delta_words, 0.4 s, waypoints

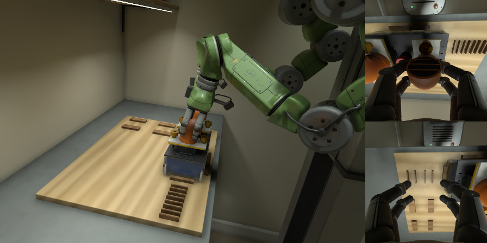R 103 336 923, 0 100 0, -18 0 -98, 59, tips 18 -38 146, 18 37 147, -18 38 146, -18 -37 146. L 54 313 675, -18 98 9, -24 5 -97, 28, tips 20 20 143, 18 -24 145, -18 -23 145, -18 22 144. Base. Camera 473, 4 39 92, 100 -10 0

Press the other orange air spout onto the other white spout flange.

R right 0 tipaway 0 close 1t500500500i500500500m500500500r500499500 L right 1 tipaway 0 open 3t500502501i500498500m500498501r500502501 B500500500
